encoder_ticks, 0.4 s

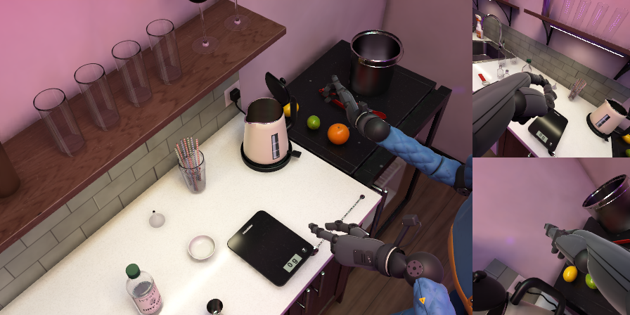R joints -4 7 34 113 144 42 -51, 414 -622 207, 92 -36 -16, -37 -93 -4, 0, tips 67 95 80, 27 81 105, 6 84 111, -16 79 105. L joints 79 33 -77 123 36 -58 124, 466 -53 357, 6 -82 -56, -100 -8 1, 0, tips 35 -78 94, 30 -110 120, 6 -40 65, -13 -38 60. Torso joints 523. Camera 661 501 1311, 3 -63 -77, -100 4 -7
2001,2133,2430,3333,3682,2527,1464,0,67,95,80,27,81,105,6,84,111,-16,79,105,2943,2419,1167,3444,2457,1392,3453,0,35,-78,94,30,-110,120,6,-40,65,-13,-38,60,523

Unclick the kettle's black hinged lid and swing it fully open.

done
